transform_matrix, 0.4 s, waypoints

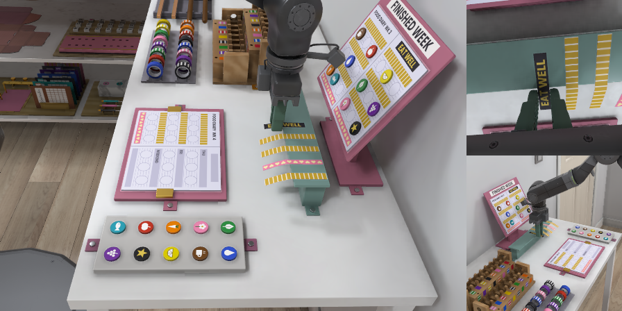R 707 0 79, 0 0 -100, -15 -99 0, 15. Camera 482 -629 564, 17 73 -66, 98 -18 5
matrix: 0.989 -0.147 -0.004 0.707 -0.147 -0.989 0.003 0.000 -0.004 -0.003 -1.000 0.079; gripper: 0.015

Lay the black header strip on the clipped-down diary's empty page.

matrix: 0.986 -0.165 0.002 0.706 -0.165 -0.986 0.002 -0.001 0.002 -0.003 -1.000 0.095; gripper: 0.010
